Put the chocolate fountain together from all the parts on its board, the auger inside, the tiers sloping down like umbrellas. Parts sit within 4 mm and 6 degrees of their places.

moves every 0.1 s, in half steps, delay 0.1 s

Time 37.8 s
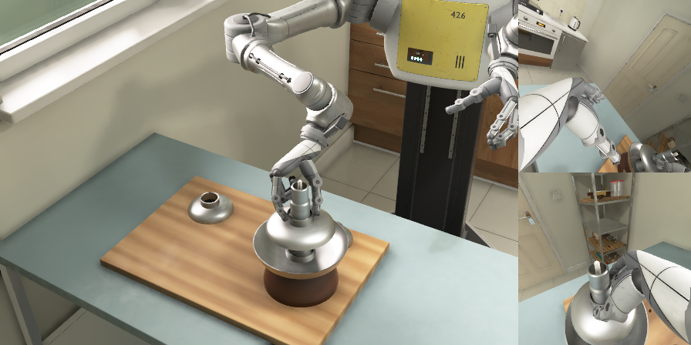C536 R510723521513578439402500480033t513515634i516579635m507549568r489547560e485675631 L600687547418539458451492587104t509510633i525388635m507387635r489387631e701691556

R501518504t499515498
Rt499516498
Rt499516498
Rt499515498
Rt499515498
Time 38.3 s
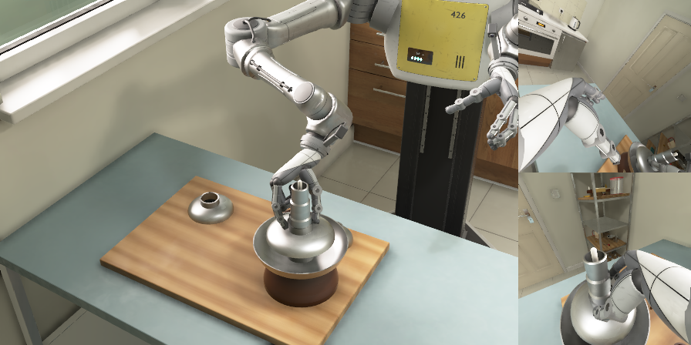C536 R510726521513578439402500480034t513514634i517580636m507549568r489547560e485677631 L600687547418539458451492587104t509510633i525388635m507387635r489387631e701691556

R501500502t499508499i501492499
Rt500501500i500500501
Rt500499500i500501500
hold
Rt500499500i500500499
Rt500499500i500501500
Rt499496500i500504500
hold
Rt500498500i500504500m500499503r500499503
Rt500502500i500504500m500499506r500499505
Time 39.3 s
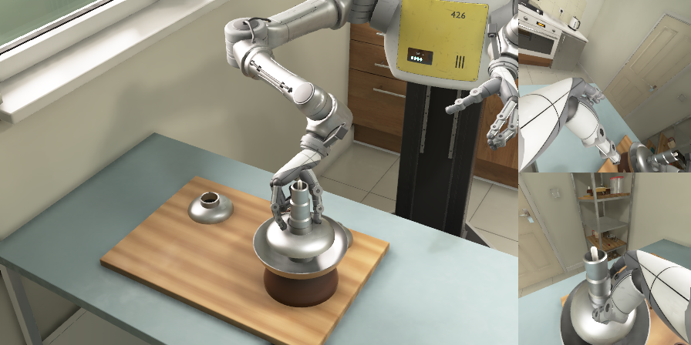C536 R510727521513578439402500480041t512510634i517584635m507549568r489547560e485677631 L600687547418539458451492587104t509510633i525388635m507387635r489387631e701691556

R499488511t500499500i500506500m500500506r500499506
R495474524t500497500i500507500m500500507r500499506
R492462538t500498500m500500506r500499505
R487456550m500499505r500498504
R478460559m500499503r500498503
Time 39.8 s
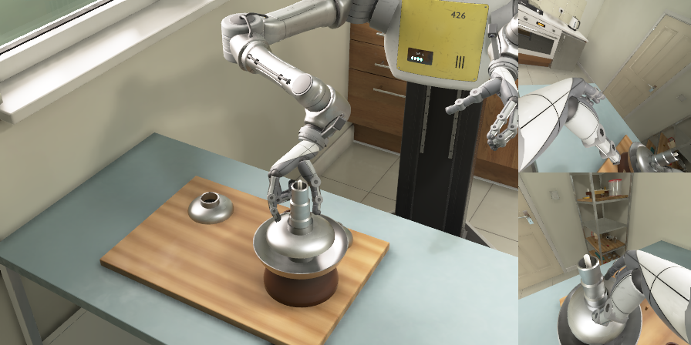C536 R509722525513578439402500480046t512508634i517592635m507548577r489545568e482674635 L600687547418539458451492587104t509510633i525388635m507387635r489387631e701691556

R463470571502500501500
R451484581504500501500
R443494583506500500500
R439504583506498500500t500502500i499498500
R436512579506500500500t500503500i500496500
